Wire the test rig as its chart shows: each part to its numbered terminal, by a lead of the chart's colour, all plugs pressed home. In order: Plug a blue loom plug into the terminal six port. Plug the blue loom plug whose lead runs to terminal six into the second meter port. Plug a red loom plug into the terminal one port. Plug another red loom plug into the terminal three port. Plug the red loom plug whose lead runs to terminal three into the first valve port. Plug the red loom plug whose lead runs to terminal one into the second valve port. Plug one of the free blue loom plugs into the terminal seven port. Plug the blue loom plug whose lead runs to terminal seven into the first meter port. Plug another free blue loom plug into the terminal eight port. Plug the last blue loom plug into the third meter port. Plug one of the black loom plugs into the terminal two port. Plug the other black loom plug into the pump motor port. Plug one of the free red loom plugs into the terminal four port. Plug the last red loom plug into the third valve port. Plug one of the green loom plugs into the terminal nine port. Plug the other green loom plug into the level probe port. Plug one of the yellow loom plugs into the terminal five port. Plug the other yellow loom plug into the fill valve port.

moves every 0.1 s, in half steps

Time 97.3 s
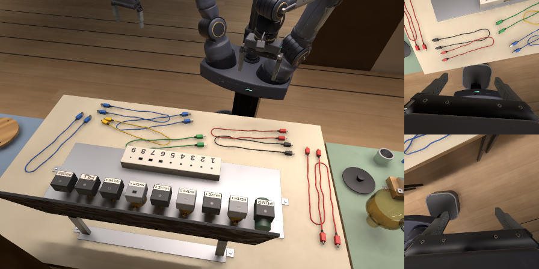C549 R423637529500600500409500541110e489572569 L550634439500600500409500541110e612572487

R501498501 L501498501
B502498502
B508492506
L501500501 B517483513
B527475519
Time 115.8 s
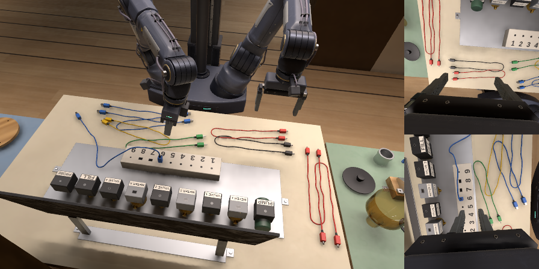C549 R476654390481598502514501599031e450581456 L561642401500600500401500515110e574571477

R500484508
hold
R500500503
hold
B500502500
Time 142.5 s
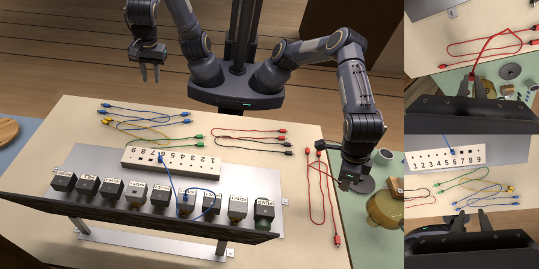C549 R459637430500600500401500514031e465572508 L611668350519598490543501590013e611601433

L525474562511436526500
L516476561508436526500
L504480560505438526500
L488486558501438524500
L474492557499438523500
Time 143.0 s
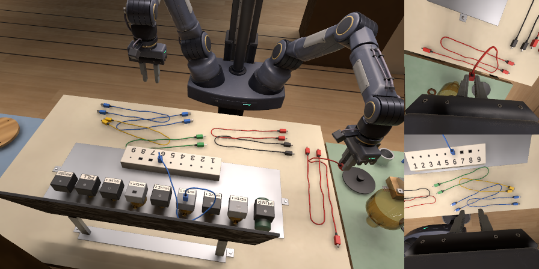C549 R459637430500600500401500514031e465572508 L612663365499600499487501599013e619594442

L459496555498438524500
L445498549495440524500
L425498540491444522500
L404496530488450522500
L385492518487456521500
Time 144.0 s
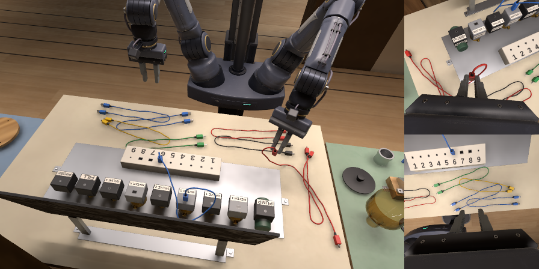C549 R459637430500600500401500514031e465572508 L558661376475590465418500558013e610578459

L357492505478462515500
L357492505478462512500
L361498504477464511500
L373506504477466511500
L395524502477468508500
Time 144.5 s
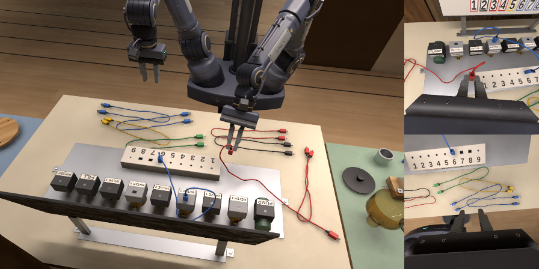C549 R459637430500600500401500514031e465572508 L523662376481579442405500530013e581576463

L422540502479472506500
L449554501483480505500
L473556501487486504500
L492544500491492503500
L499528501496494501500
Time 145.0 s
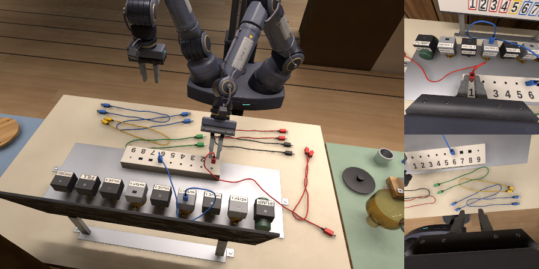C549 R459637430500600500401500514031e465572508 L513674376488571430401499516013e551584471

L501514501
L500508503
L501504501
L501502501497500500500
hold
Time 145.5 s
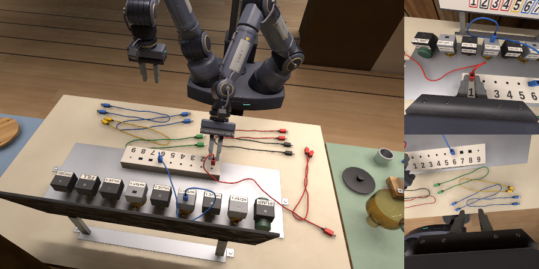C549 R459637430500600500401500514031e465572508 L513676376489570429401500515013e548586472

hold
hold
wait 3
L504498502
hold
hold
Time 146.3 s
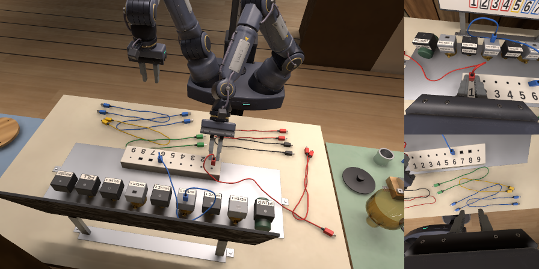C549 R459637430500600500401500514031e465572508 L513676376489570429401500515013e547586473

hold
L501500501
L500504500
L499508499
L499510499
L500512500
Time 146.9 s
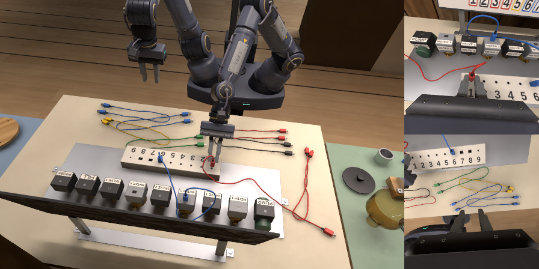C549 R459637430500600500401500514031e465572508 L513678376489570429401500515013e546588472

L501512501
L500510503
L501508501
L503510503
L504512502
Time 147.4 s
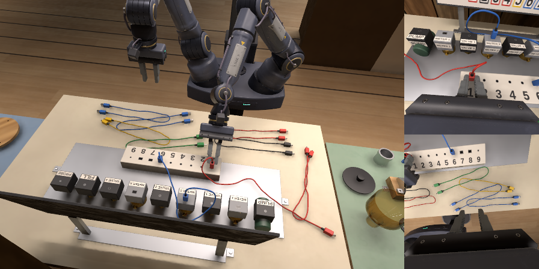C549 R459637430500600500401500514031e465572508 L512681376489570429401499515013e544589472

L504514502
L504516502
L504520502
L504524502
L504526502
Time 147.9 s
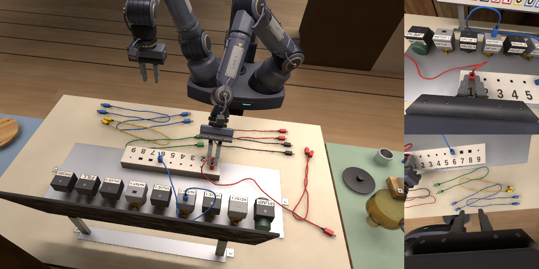C549 R459637430500600500401500514031e465572508 L512682376489569428401499515013e541591473

L504524502
L504528502
L504534502
L503500500503500500500
hold
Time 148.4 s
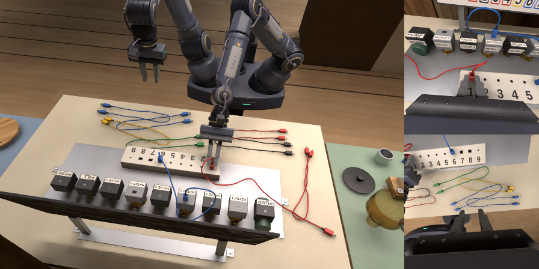C549 R459637430500600500401500514031e465572508 L512682376488568427401499515013e539592475

hold
hold
hold
hold
L504502502504500499518
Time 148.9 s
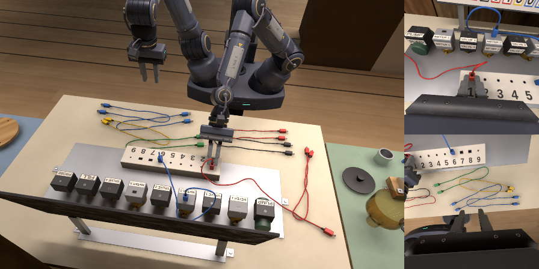C549 R459637430500600500401500514031e465572508 L512682376488569428401499515013e541591473

hold
hold
hold
L501498501
hold
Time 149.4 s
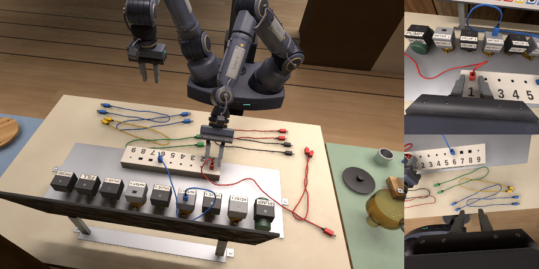C549 R459637430500600500401500514031e465572508 L512683376489570430401500515031e543591472

L503492506
L505480511506500500500
L514464520513500499500
L533450527520500498500
L557448534526500495500
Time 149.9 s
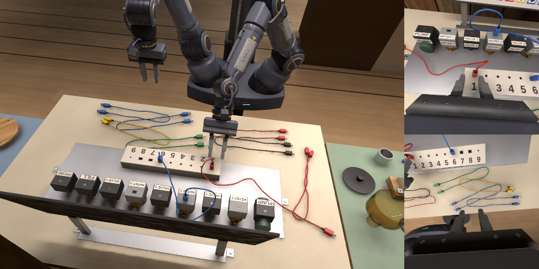C549 R459637430500600500401500514031e465572508 L517675380490577437401499515031e554583469

L585454541533502494500
L605472542534502495484
L620490541533502494500
L632506541533502494500
L632512541531502495500
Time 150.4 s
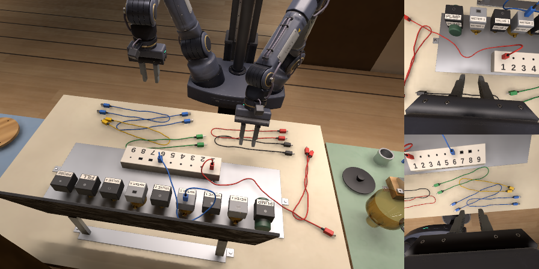C549 R459637430500600500401500514031e465572508 L545671390493592461401499517031e586574465

L635514541530502494500
L637514541530502494500
L633514540530502494500
L633512540530502494500
L632514541531502492500
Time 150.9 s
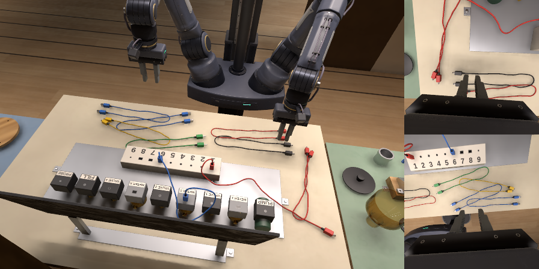C549 R459637430500600500401500514031e465572508 L579675400497599486402499519015e606573467

L630520539531502492500
L622528536529502492500
L607532532526502492500
L578530525520502495500
L550524516513502496500
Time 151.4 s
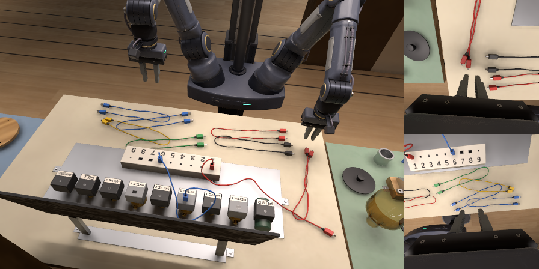C549 R459637430500600500401500514031e465572508 L605682408501600509402500521015e613576465

L527514508509500497500
L514508506
L507504504501500499500
hold
L501500501
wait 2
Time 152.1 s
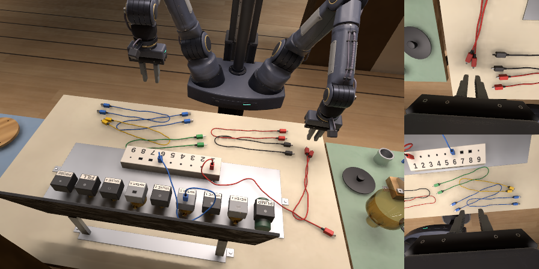C549 R459637430500600500401500514031e465572508 L608684409503599511402500521015e614577463

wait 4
L499500501
hold
hold
hold
L501494501
L500492500
L499494499499502501500
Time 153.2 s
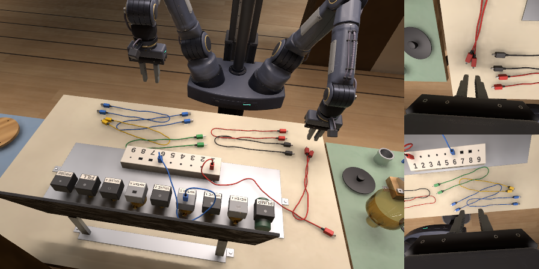C549 R459637430500600500401500514031e465572508 L607683409503599511402500521015e614576463

hold
L499504501
L499508501497500500500
hold
L501502501
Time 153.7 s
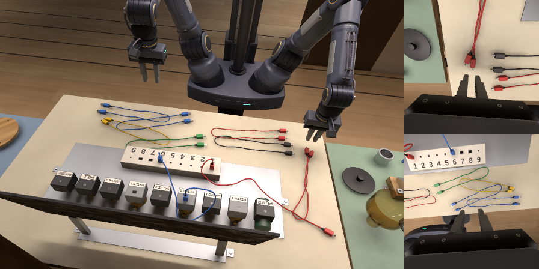C549 R459637430500600500401500514031e465572508 L607684408502599510402500522015e614577463

hold
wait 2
L500512503
L500528503
L500544506500498500500
L500550506501496501500
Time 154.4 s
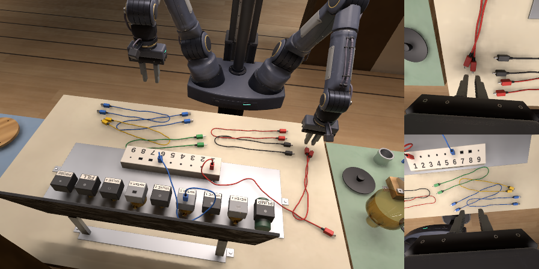C549 R459637430500600500401500514031e465572508 L607691409502599510402500521015e613578460

L501540504
L501526501
L500510503
hold
hold
L500498500499500499485
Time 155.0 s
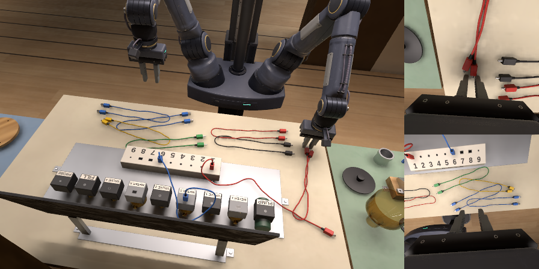C549 R459637430500600500401500514031e465572508 L607696409502599511402499520015e613580456

hold
L500500503500500500500
hold
hold
hold
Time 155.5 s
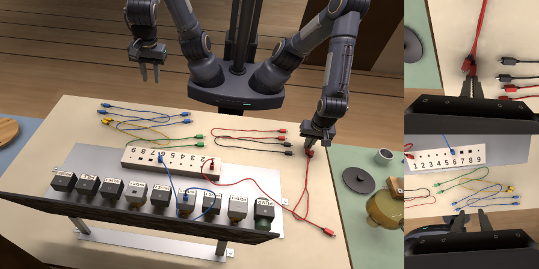C549 R459637430500600500401500514031e465572508 L607696409502599510402500520004e613580456

hold
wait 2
L501486501
L500474503
L500476514
L499488528
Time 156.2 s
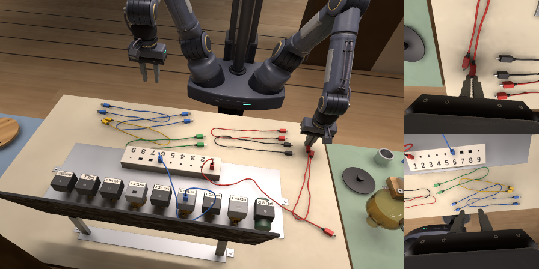C549 R459637430500600500401500514031e465572508 L607692410502599510402500520004e613579459

L499500542
L499508545
L497516535
L498520521500500500518
hold
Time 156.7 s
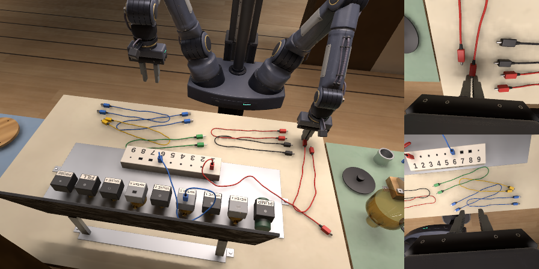C549 R459637430500600500401500514031e465572508 L606694418502599510402500520004e614577462

hold
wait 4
L500500503
hold
hold
hold
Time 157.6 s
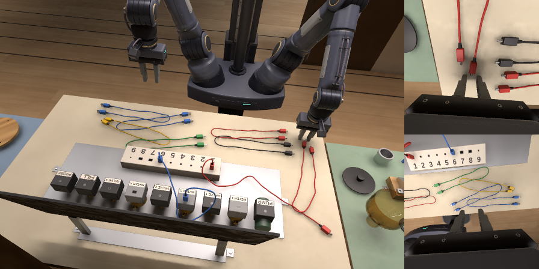C549 R459637430500600500401500514031e465572508 L606696419502599510402500520022e614577462

L500484500507500499503
L499466496516500496506
L497448491530502494500
L496438487541504491509
L495442483550508489500
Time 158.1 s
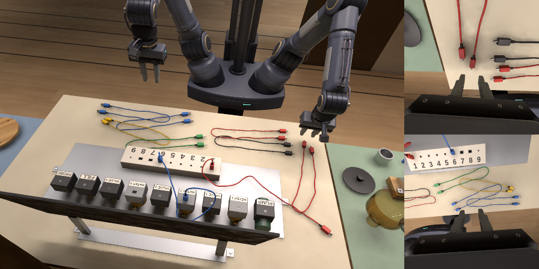C549 R459637430500600500401500514031e465572508 L606685416507594533402500522031e611579458

L494458479556512486500
L494482476554514485500
L494504479547514486500
L498512486534512490500
L499510493520508495500
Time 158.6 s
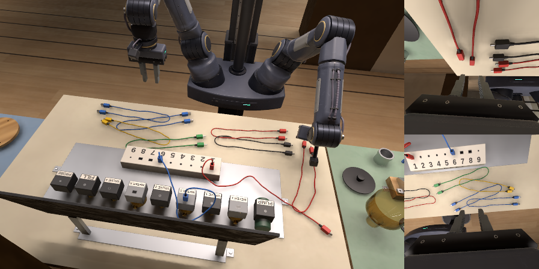C549 R459637430500600500401500514031e465572508 L604682410522573565405500532031e601593437

L501504499509504497500
L500502500503502497500
L500500500503500497500
L500500500
hold
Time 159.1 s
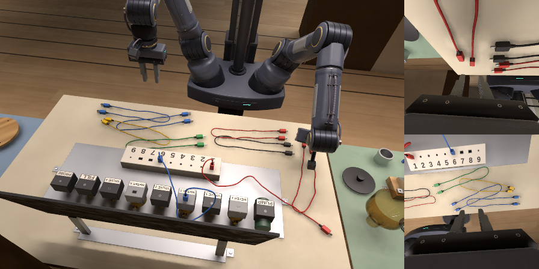C549 R459637430500600500401500514031e465572508 L604683410524570567406500533031e599596434

hold
hold
L503490506494500503495
L504484510486500505489
L507482516473498509500
L506486519463496513484
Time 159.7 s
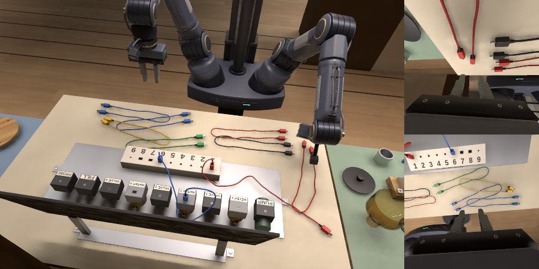C549 R459637430500600500401500514031e465572508 L605681412521577560406500533027e602591440

L509496522450496517500
L509510522444496519500
L508516520444494519500
L507518516451494515500
L504514510466496510500
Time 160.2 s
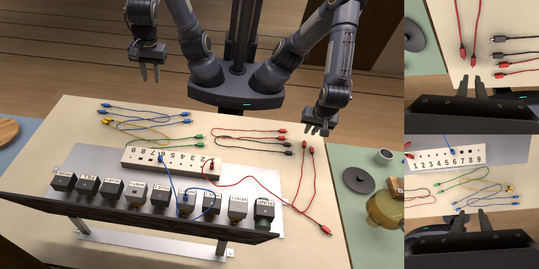C549 R459637430500600500401500514031e465572508 L607683416506598520404500529015e614576464

L503508506480498505500
L503504503489500502500
L503500503493500501500
hold
hold
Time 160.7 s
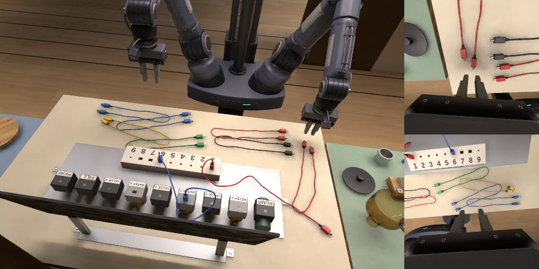C549 R459637430500600500401500514031e465572508 L608685417503600509404500528015e616574469

hold
L499512501
L499526501
L499542501501498501500
L500548503
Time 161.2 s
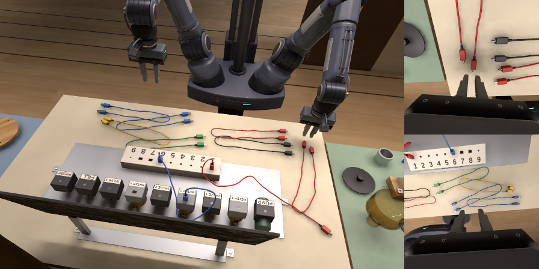C549 R459637430500600500401500514031e465572508 L607689417503599510404500528015e615576466

L500542503
L499526501
L499510501
hold
hold
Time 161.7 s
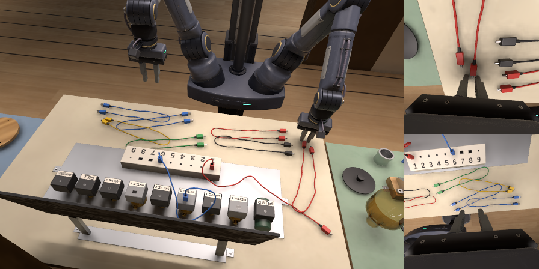C549 R459637430500600500401500514031e465572508 L607696417502599510404500527015e614578461

L501498501499500501485
hold
hold
hold
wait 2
L499486501
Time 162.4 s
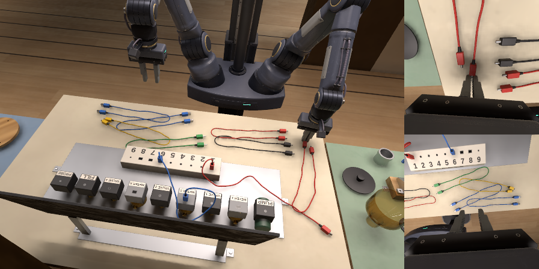C549 R459637430500600500401500514031e465572508 L607696417502600510404499527004e615578461

L500474503
L504476513
L508490529
L513502543
L514510547
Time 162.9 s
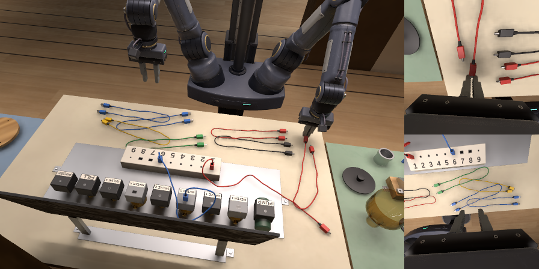C549 R459637430500600500401500514031e465572508 L608692421502600509404499527004e616575467

L512516536
L505518520501500499518
L501512507
hold
hold
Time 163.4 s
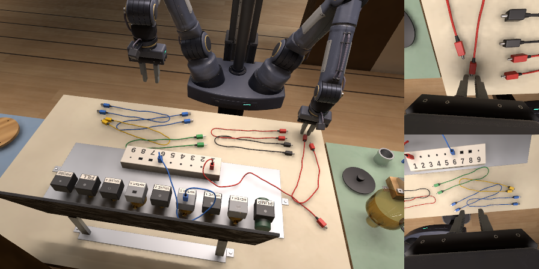C549 R459637430500600500401500514031e465572508 L610696427502599510404499527015e617575468

hold
hold
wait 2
L500484500506500497503
L500468497514500495506
L497448491526502492500
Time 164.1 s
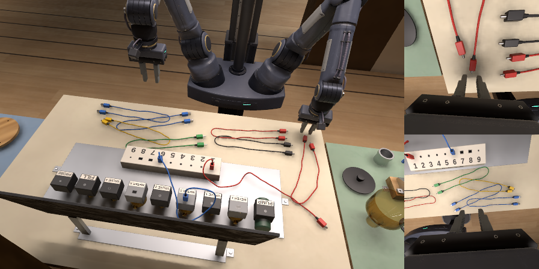C549 R459637430500600500401500514031e465572508 L610694426503599513404500527022e616575468

L496438487539502488505
L494440479551504485500
L492456474557508482500
L491482473554510482500
L492502477547510483500
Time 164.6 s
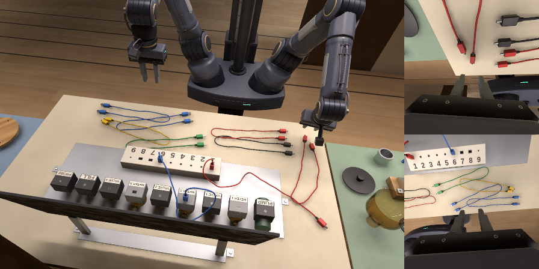C549 R459637430500600500401500514031e465572508 L608681420518583553405500532031e607583450

L495512486531508490500
L497510491519506494500
L499504496510502496500
L500502497
L503500500501500499500
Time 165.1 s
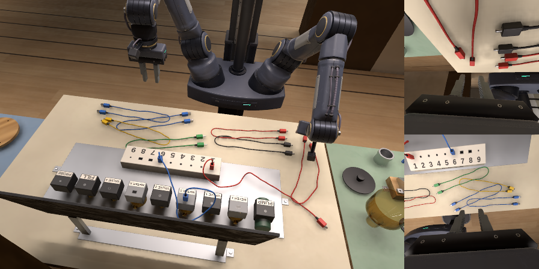C549 R459637430500600500401500514031e465572508 L607683418525571565407500536031e602591439

L501500501
hold
hold
hold
L501514504500498500500
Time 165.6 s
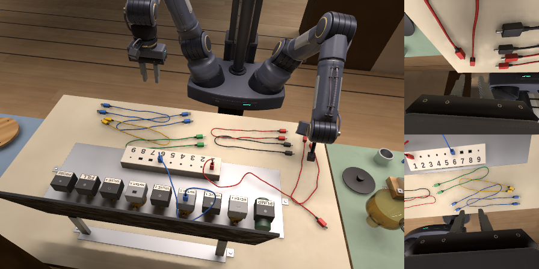C549 R459637430500600500401500514031e465572508 L607683417525571565407500536031e602591439

L501530504500494500500
L503544506501492499500
L504548504500492500500
L501540504
L500524503
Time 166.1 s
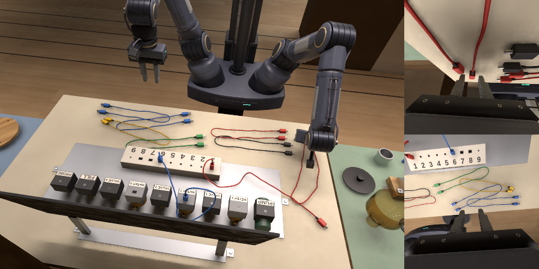C549 R459637430500600500401500514031e465572508 L608693418522571567405500531031e602596435

L500512503
L501504501500500500500
hold
L500498500500500500469
hold
hold
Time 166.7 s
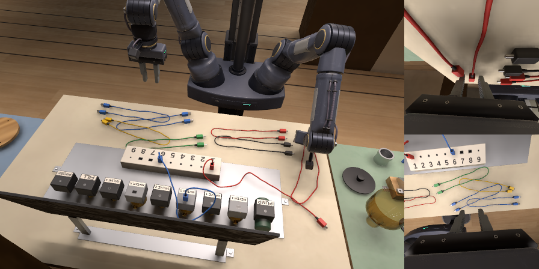C549 R459637430500600500401500514031e465572508 L608695418522571567405500531031e602598434

hold
hold
hold
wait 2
L499488501496500501500e494488508
L494474500490500504500
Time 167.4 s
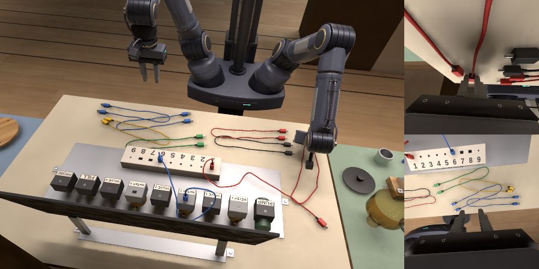C549 R459637430500600500401500514031e465572508 L607694418522571567405500531013e601597434

L480456497483498505500
L465444492474498508500
L440438483466496510500
L417440473460496513500
L394448466459496514500
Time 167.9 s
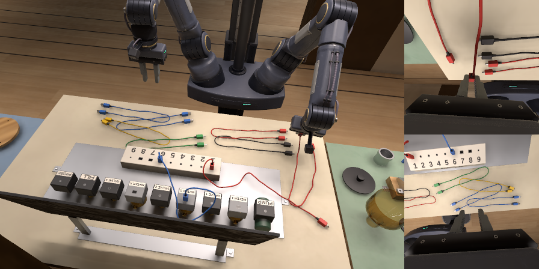C549 R459637430500600500401500514031e465572508 L596681414515587547404501529013e602583448

L378456461456494514500
L373462458454494513500
L368462456453494514500
L368464456453494514500
L367468455453494514500
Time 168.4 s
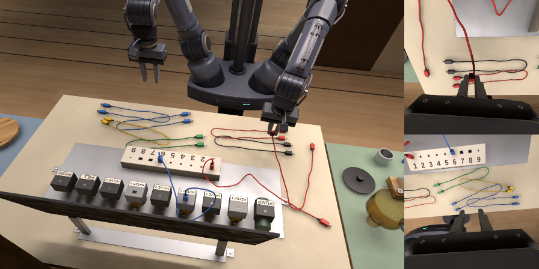C549 R459637430500600500401500514031e465572508 L563671403502600509403500524013e596577458

L367478455453494511500
L364484452453496511500
L364490452454496510500
L366494450454494510500
L366498450454494510500
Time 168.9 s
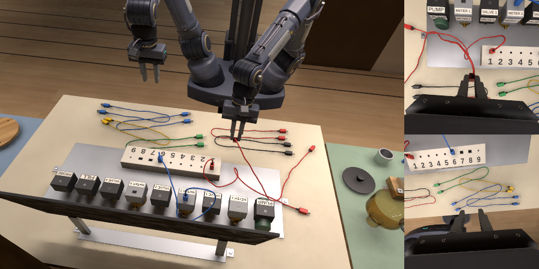C549 R459637430500600500401500514031e465572508 L531667392495596473402500520013e579577461

L368500453453496508500
L377510457455496507500
L392520461457496507500
L420534468464496506500
L448540477472498505500
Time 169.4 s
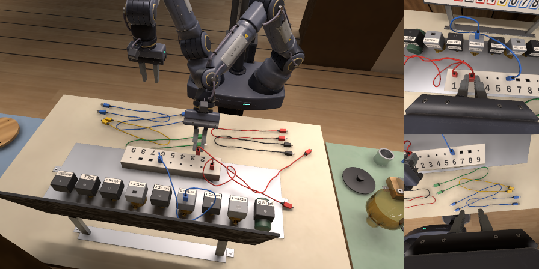C549 R459637430500600500401500514031e465572508 L498671380490578438401500515013e550587467

L474536486481500504500
L492524494490500501500
L500516497494500500500
L503510500
hold
